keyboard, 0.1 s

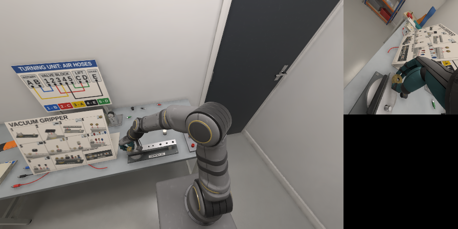R -234 582 299, 1 100 0, -100 1 0, 21, tips 11 21 104, 18 55 105, 3 54 105. Base. Camera 1518, 0 72 69, 100 0 0

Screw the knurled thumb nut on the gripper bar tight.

> a1 e6 x15
